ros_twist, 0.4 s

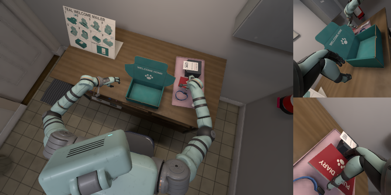R 635 -293 876, 0 -1 -100, 100 -6 0, 80, tips 13 -11 103, 18 81 105, 3 82 105. L 459 200 951, 18 -19 -97, -68 69 -26, 35, tips 13 -15 105, 18 -63 105, 3 -64 105. Base. Camera 140 -92 1797, 31 7 -95, 26 -97 1

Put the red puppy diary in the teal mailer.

right_twist: {linear: {x: -0.212, y: 0.035, z: 0.066}, angular: {x: 0.01, y: 0.00, z: 0.02}}
right_gripper: {position: 0.065}
right_thumb: {thumb_x: 0.000, thumb_y: 0.000, thumb_z: 0.000}
right_index: {index_x: 0.000, index_y: 0.000, index_z: 0.000}
right_middle: {middle_x: 0.000, middle_y: 0.000, middle_z: 0.000}
left_twist: {linear: {x: 0.000, y: -0.001, z: 0.000}, angular: {x: 0.00, y: 0.00, z: 0.00}}
left_gripper: {position: 0.035}
left_thumb: {thumb_x: 0.000, thumb_y: 0.000, thumb_z: 0.000}
left_index: {index_x: 0.000, index_y: 0.000, index_z: 0.000}
left_middle: {middle_x: 0.000, middle_y: 0.000, middle_z: 0.000}
cmd_vel: {linear: {x: 0.000, y: 0.000}, angular: {z: 0.000}}
